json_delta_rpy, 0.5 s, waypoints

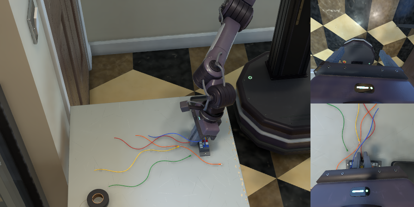R 620 -581 775, 4 -36 -93, -99 -11 0, 9. L 373 -40 729, 0 0 -100, 0 -100 0, 110. Camera 1498 -744 2027, -64 4 -77, 9 100 -3

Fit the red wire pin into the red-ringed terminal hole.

{"right": {"position": {"x": 0.4, "y": -0.5, "z": -0.6}, "rotation": {"roll": 0.1, "pitch": 0.1, "yaw": 0.0}, "grip": 0.00}, "left": {"position": {"x": -0.1, "y": -0.1, "z": 0.0}}}
